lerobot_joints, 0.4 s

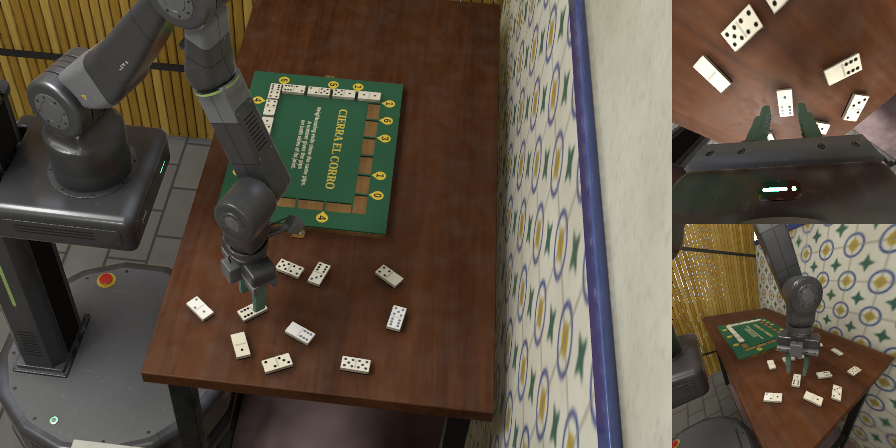R joints 21 48 108 0 24 -62, 398 -203 49, 0 0 -100, 65 -76 0, 38. Torso joints 480. Base. Camera 658 -1175 1373, -8 66 -75, 99 13 1
{"j1.pos": 21.4, "j2.pos": 48.4, "j3.pos": 107.8, "j4.pos": 0.1, "j5.pos": 23.8, "j6.pos": -62.3, "grip.pos": 35, "t1.pos": 479.9, "forward.pos": 0.0, "left.pos": 0.0, "turn_left.pos": 0.0}

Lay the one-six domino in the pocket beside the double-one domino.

{"j1.pos": 22.2, "j2.pos": 52.9, "j3.pos": 106.8, "j4.pos": 0.4, "j5.pos": 20.4, "j6.pos": -63.7, "grip.pos": 35, "t1.pos": 480.0, "forward.pos": 0.0, "left.pos": 0.0, "turn_left.pos": 0.0}
